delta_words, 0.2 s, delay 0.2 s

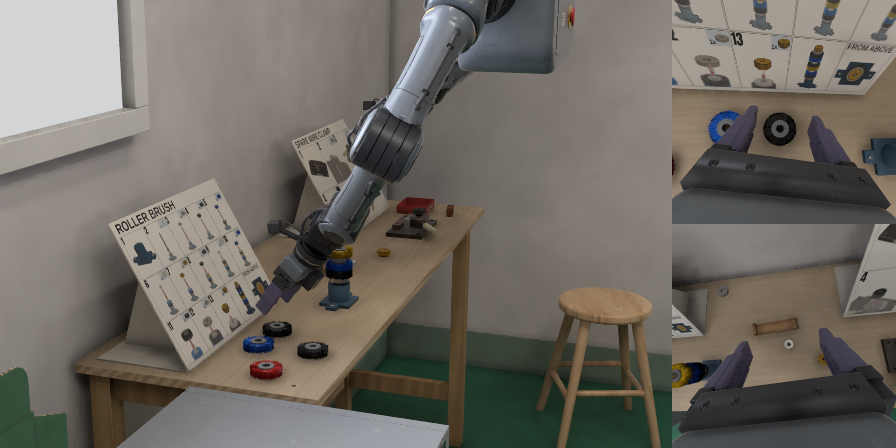R 65 474 2328, -58 80 15, 25 0 97, 94. L -120 639 1863, -53 80 29, 48 -1 88, 72. Base. Camera 709, 0 25 97, 100 0 0

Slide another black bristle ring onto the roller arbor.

R right 0 close 1 L down 13 tipaway 0 B500500500
